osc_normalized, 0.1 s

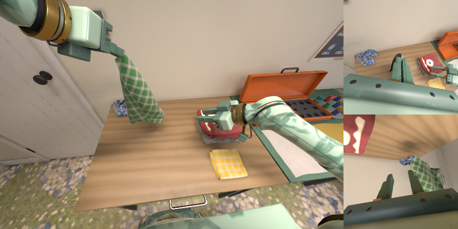R 440 -177 1002, 57 59 -58, -71 70 1, 36. L 480 85 1239, 70 -38 -61, -48 -87 0, 2. Base. Head -8 48. Camera 153 -10 1347, 66 -9 -74, -14 -99 0

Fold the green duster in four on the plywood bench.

[0.000, 0.000, 0.000, 0.000, 0.000, 0.000, 0.34, 0.000, 0.000, 0.000, 0.000, 0.000, 0.000, 1.00, -0.036, 0.071, 0.001, 0.000, 0.000]
